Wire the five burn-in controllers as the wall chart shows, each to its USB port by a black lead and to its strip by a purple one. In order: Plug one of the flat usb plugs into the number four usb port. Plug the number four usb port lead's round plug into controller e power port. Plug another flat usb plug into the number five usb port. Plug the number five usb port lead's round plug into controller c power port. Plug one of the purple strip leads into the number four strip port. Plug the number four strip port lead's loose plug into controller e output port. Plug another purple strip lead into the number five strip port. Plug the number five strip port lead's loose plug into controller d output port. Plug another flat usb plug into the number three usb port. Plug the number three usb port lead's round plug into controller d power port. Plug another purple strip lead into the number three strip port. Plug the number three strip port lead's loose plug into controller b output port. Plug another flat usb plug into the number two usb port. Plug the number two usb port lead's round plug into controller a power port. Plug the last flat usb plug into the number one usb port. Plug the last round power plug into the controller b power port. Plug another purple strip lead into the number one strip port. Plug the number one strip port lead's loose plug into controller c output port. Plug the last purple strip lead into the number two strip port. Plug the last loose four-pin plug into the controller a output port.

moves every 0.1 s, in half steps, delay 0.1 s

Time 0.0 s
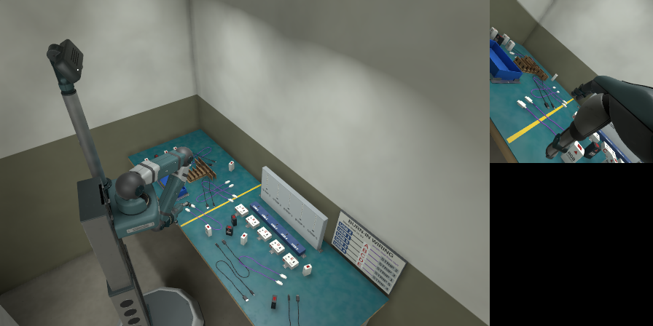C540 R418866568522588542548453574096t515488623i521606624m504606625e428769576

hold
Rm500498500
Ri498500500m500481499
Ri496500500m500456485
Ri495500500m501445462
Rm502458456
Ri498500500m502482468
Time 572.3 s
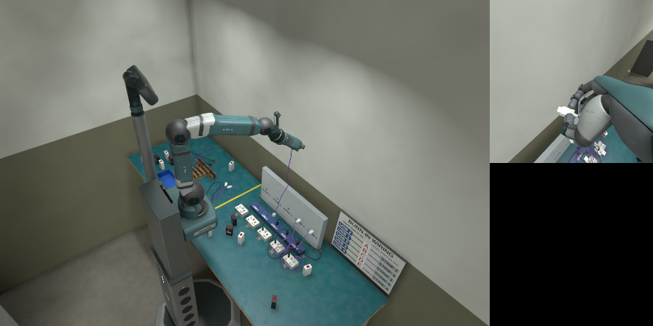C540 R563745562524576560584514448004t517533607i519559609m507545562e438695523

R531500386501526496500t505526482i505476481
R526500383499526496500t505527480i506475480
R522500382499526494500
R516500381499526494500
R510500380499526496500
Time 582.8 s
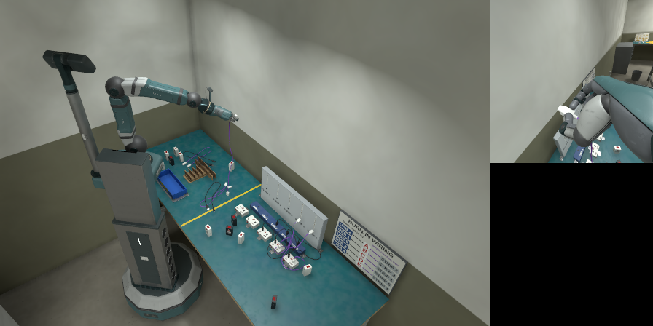C540 R491745618552568551570500429004t519533607i518559609m506545562e355695613

Rt499513493 B516499413
B515499418
B514500422
B512500428
B511500434
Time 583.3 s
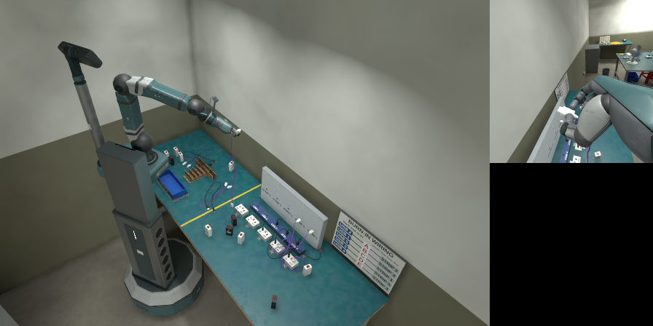C540 R494745588564568535548500412004t517533607i518559609m506545562e362695620

R500500500 B511500442
B510500449
B508500456
B506500465
R498500498 B505500475
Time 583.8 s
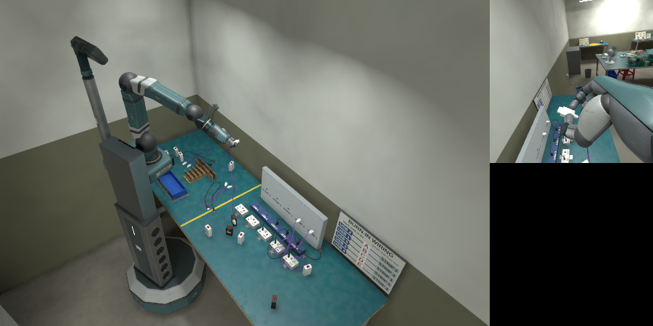C540 R492745569569568524532500405004t517533607i518559609m506545562e366695623

B503500484
R501500504
hold
hold
B500500500
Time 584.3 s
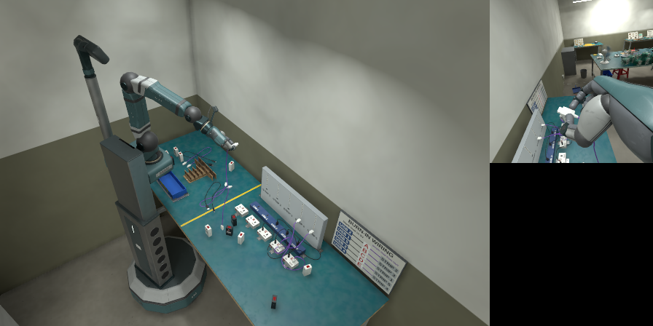C540 R491745566570568522530500404004t517533607i518559609m506545562e367695623

hold
hold
hold
hold
hold
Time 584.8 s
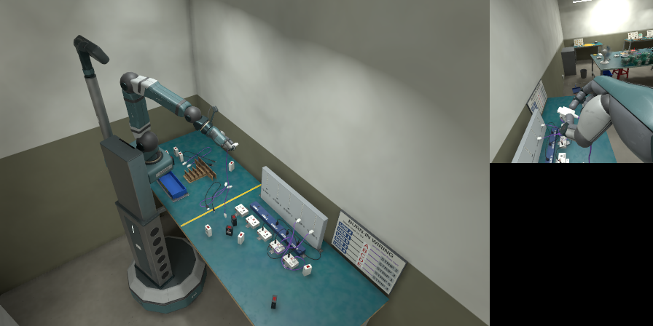C540 R491745566570568522529500404004t517533607i518559609m506545562e367695623

hold
hold
hold
hold
hold
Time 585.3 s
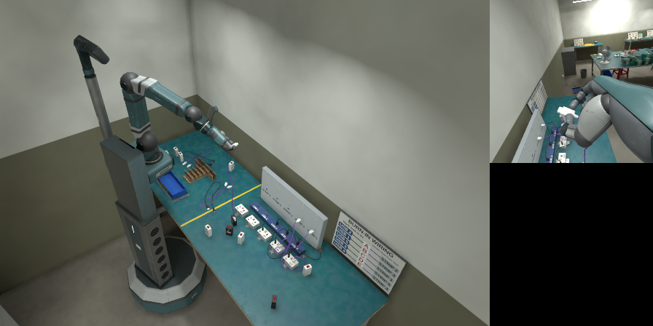C540 R491745566570568522529500404004t517533607i518559609m506545562e367695623

hold
hold
hold
hold
hold
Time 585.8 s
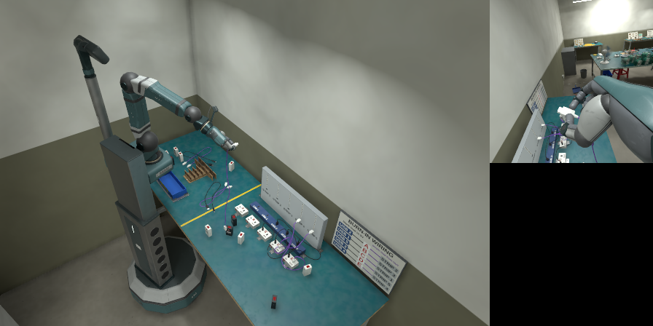C540 R491745566570568522529500404004t517533607i518559609m506545562e367695623

hold
hold
R506500491t503513493
R514502478498502502500
R526504456495502503500
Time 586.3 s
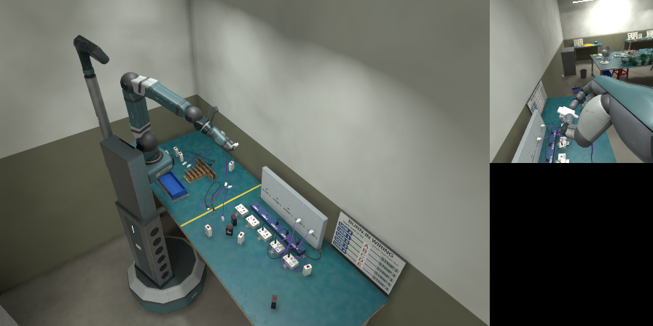C540 R492745564570568521529500404004t518533607i518559609m506545562e369695622

R533506437491502505500
R538508417489504504500
R540506403489504506500t501516491i503485490
R538506395489506506500t502518489i504482488
R534508392489506506500t502521487i504480486
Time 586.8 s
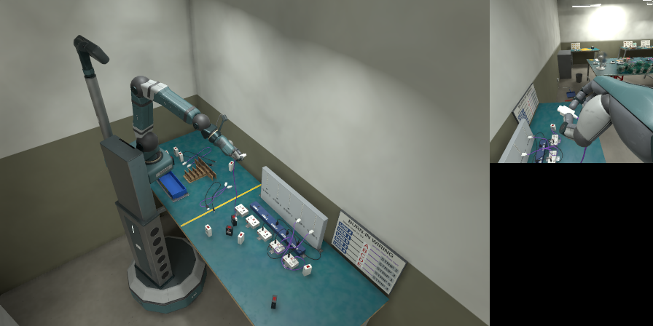C540 R502747543566574513527493404004t518533607i519559608m506545562e385696612

R530508391489506506500t502523485i505478484
R526506391489506506500t503526482i506476481
R520506390489506506500t503527481i506475480
R516506391491506507500
R511508398491504505500i506476480
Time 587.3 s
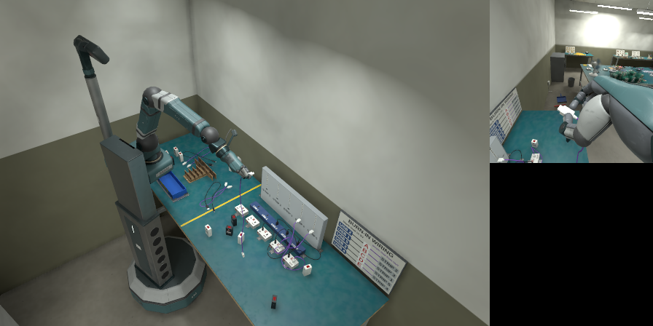C540 R509749515561579505523487404004t519533608i518559608m506545562e401703597

R507510410491504505500
R503514434493504503500
R501518458496502501500
R499522480t502526480i505478483
R497528491t501523483i504481486m500500499
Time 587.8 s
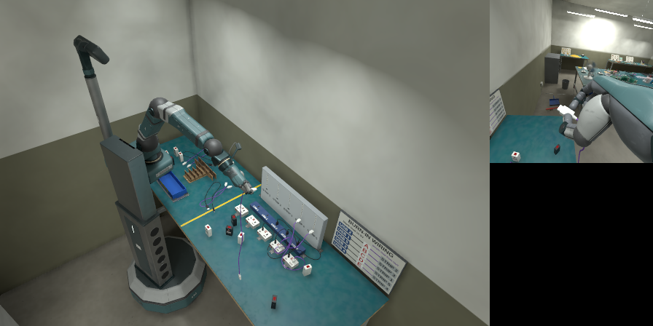C540 R510753500559581500522484404004t519533608i518558607m506545562e406708588

R496532497t500519486i503484490m500501498
R498536500t500515490i502488493
R502550502t500514491i502489494
R505566507m500499501
R508584511500498500500
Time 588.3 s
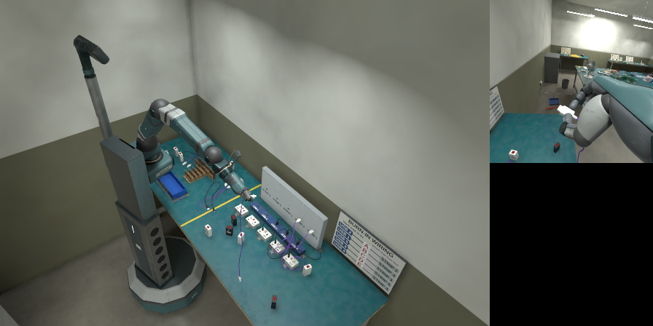C540 R510765500559581500522483404004t518533607i520559608m506546561e408710586

R513594518500496500500
R524590528500494500500
R534580540502492500500
R548562553502490502500
R558548564502486502500
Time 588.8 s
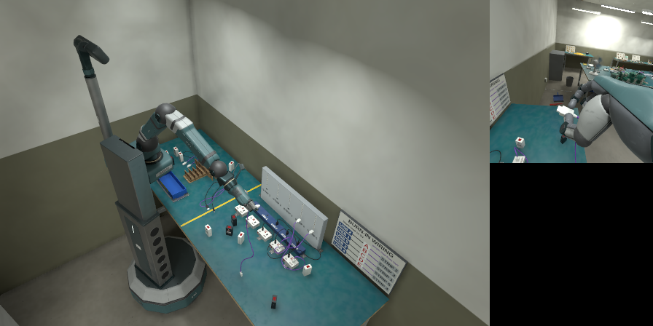C540 R518787509559581504528484405004t518533607i521559608m506545562e415714585

R565536574504486503500
R568528582504484501500m500500501
R567526586504484503500
R565526588502484502500t501516490i500485490
R562528589504484503500t502518488i501483488
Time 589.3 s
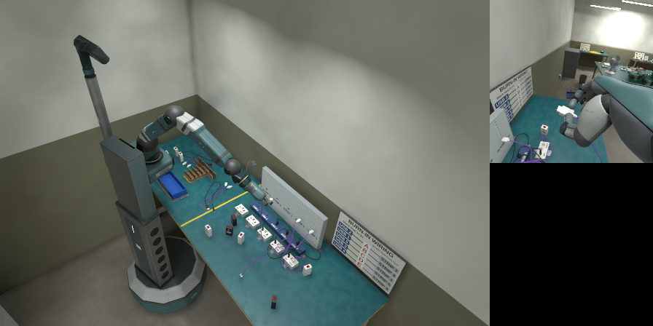C540 R535795529555582514541488410004t518533607i521559608m506545562e424719588

R560526591504484503500t503521486i502481486
R557526595504484503500t503518488i502483488
R555526596502484500500t502521486i504481486
R551528598502484500500t503524483i505479484
R547530595504486503500t502521486i503481487
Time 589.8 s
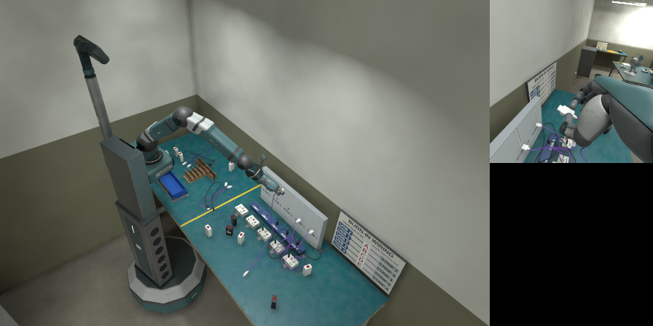C540 R549803554551583523554490416004t518533607i519559608m506545562e432724595

R542540590503486505500t502519488i503483489
R539550583503488505500t502521486i504481487
R535566573505490505500t502524483i504479484
R530580562505492507500t502520486i504481487m500500499
R527590555505492507500t501517489i503485490
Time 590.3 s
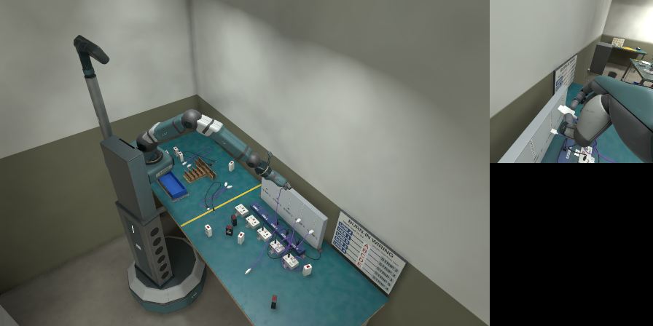C540 R558815572545584531562496422004t518533607i518559608m506545562e439730599

R523594546505494507500t501515491i502487492
R511596534503496507500
R499598520501498506500m500500501
R487598504499498506500t501513492i503488493
R479600490499500506500
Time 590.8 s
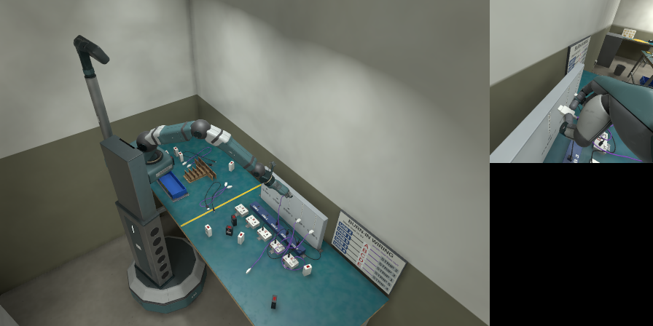C540 R561843581537586535566502425004t518533607i518559608m506545562e450748600

R473602481499500508500
R471600481499500508500
R478592484
R489580492500502502500
R502562502502502500500
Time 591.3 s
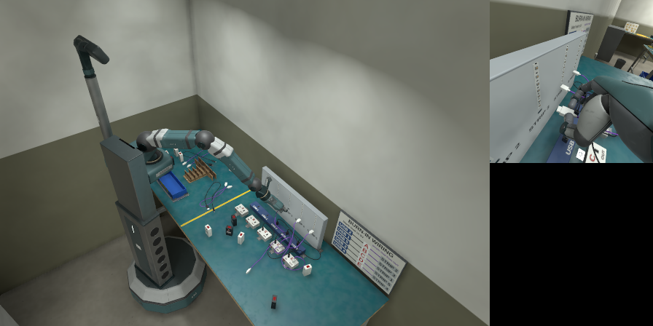C540 R555868578533588534565505424004t518534606i521559609m506545563e454763597

R514544511502502498500
R523528518505502497500
R523518520505502495500
R518510515
R513506510
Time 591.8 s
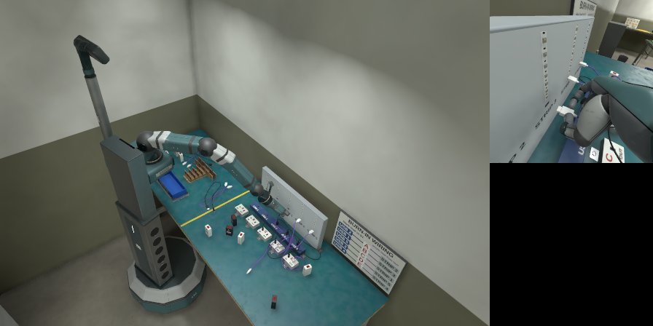C540 R560876582535586536564506423004t518534606i521559609m506545563e456773599

R507502505500500498500
hold
hold
hold
hold
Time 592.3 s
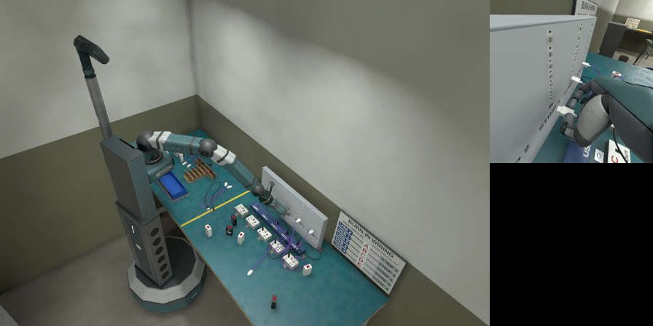C540 R561876582536586537564506423004t518534606i521559609m506545563e456774599

hold
R498500500
R496500497
R494500497500502500500
R493498495t503513493i500487492
R491498494
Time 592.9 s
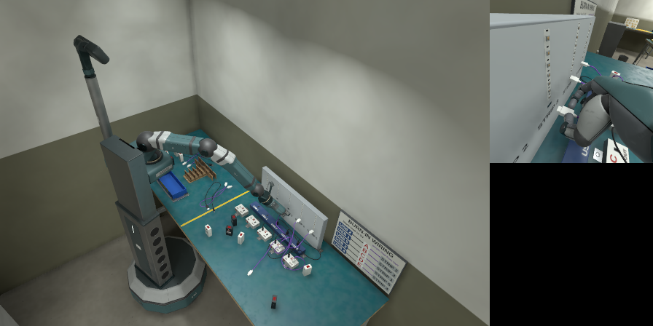C540 R560876582536586537564506423004t519534606i522559609m506545563e456773599

R489500492500502500500
R484500487
R477500482500504500500t500510495i498491495
R471500479500504500500t500511495i499491496
R471500479500504500500t498499504i497499504m500498512
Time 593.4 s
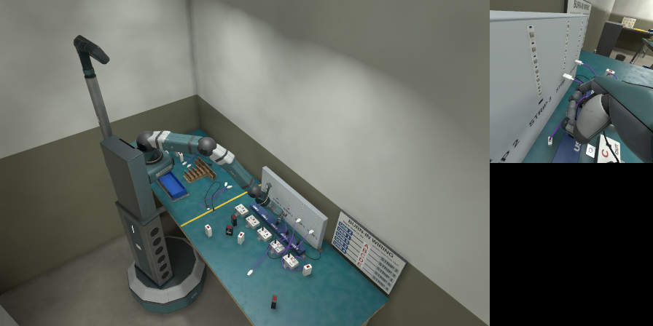C540 R555876578537586536562506421000t518541603i520552605m506545563e455769597

R475500482500504500500t499500503i499498502
R484500489t500502502i500500501
R493500495t501507496i502493495m500501502
Rt501511494i502489493m500500497
Rt500505497i500493496
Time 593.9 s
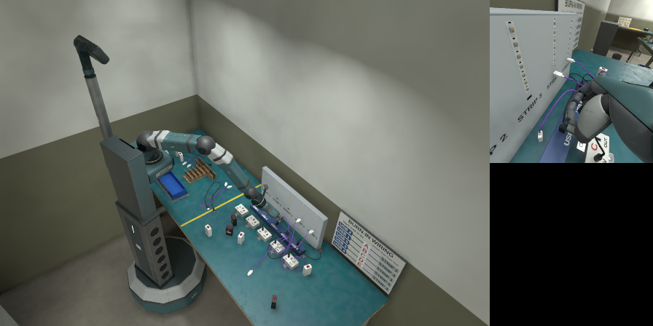C540 R551876575538586535560506420000t518542606i522551607m507543573e454767596

Rt500500499i498499499m500500497
Rm500500497
Rm500500497
Rt501501500m500500497
R500492498i500499499m500501499
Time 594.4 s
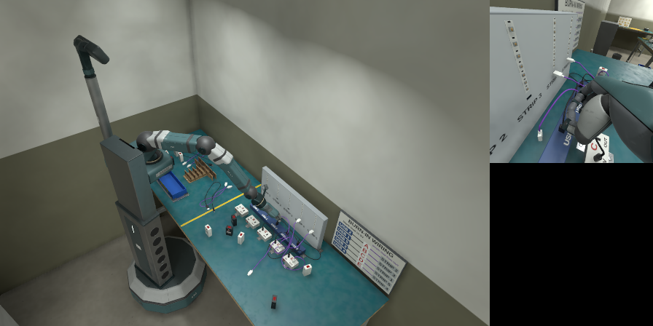C540 R551876575538586535560506420000t517540605i520551608m507543568e454767596

R499482496
R496462487498502498500t500501499
R492444476
R488426464496502497500
R485414455494504497500
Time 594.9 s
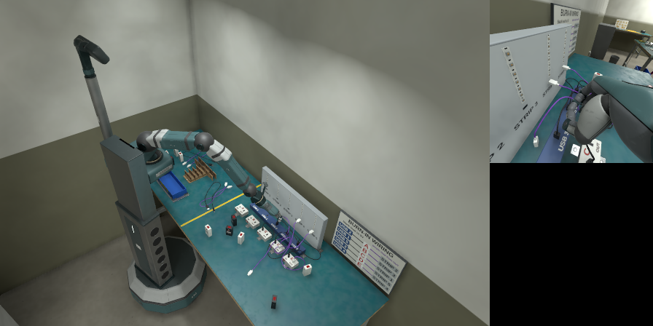C540 R550865570540586533559503419000t517540605i519552607m507544568e451757594

R482408448494504497500
R481406444494504497500
R479406446492504497500
R477406443492506497500
R479406446494506497500
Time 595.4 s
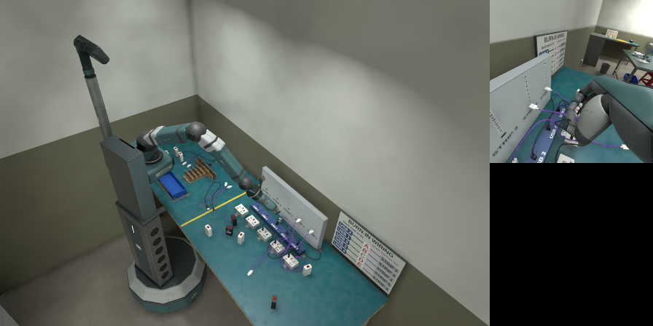C540 R544840556544586526556496417000t517540605i519552607m507544568e442739590

R478406448494504497500
R481404456492502497500
R483400467492502497500
R487398480492500497500
R494394489492498497500
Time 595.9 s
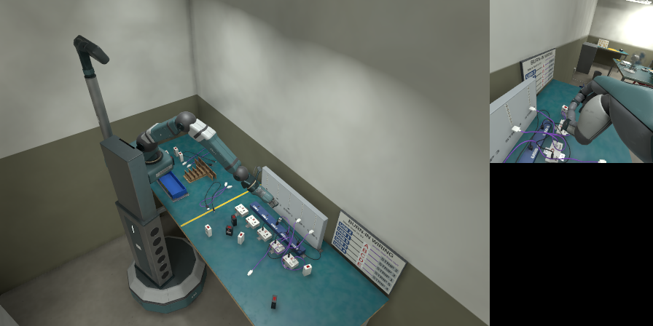C540 R540815546548586519553489416000t517540605i519552607m507544568e432725591

R499392496492496497500i500498499
R500390500492496497500
R500388502492496497500
R500388502492496499500
R502390502492496499500
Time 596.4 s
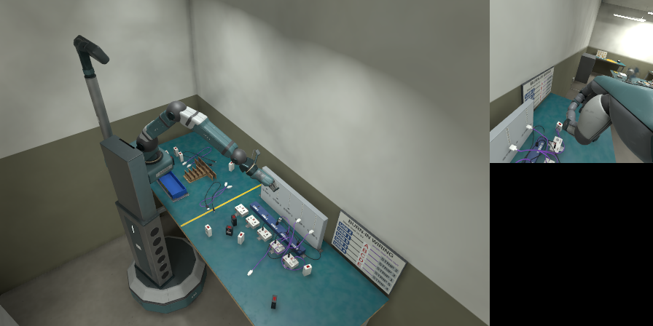C540 R539785545549586515556482419000t517540605i519551607m507544568e422714595

R502394502492496497500
R502398502494498497500
R500406500496498499500
R500416500
R500422500
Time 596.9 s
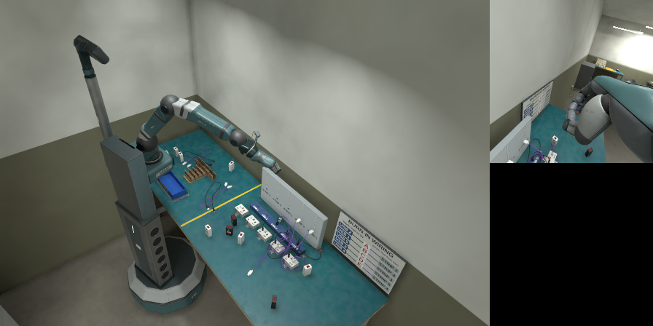C540 R540760545550586512557478421000t517540605i519551607m507544568e416710598

R490432496
R478442488500504500500
R457456479502506502500
R438470469503510507500
R419484462505512507500
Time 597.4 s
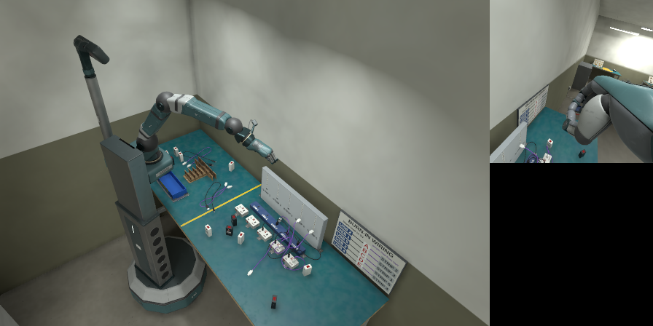C540 R531746541549586511554480419000t517540605i519551607m507544568e410706599

R406494458505514509500
R397498459505514509500
R395498460505516509500
R392498464506516511500
R392498468506516511500
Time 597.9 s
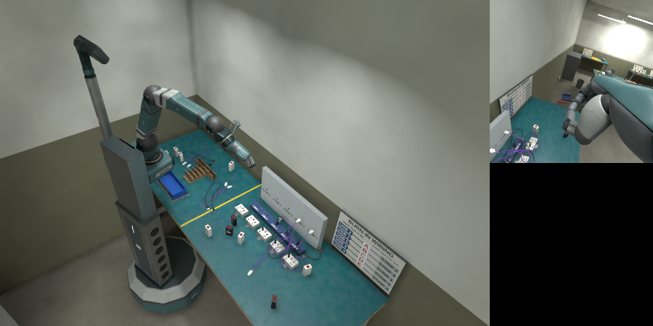C540 R505745531544589509544487411000t517540605i519551607m507544568e395699603

R391498474507516509500
R390500478507516509500
R388500481508516511500
R387498485508516511500
R386498489509518510500
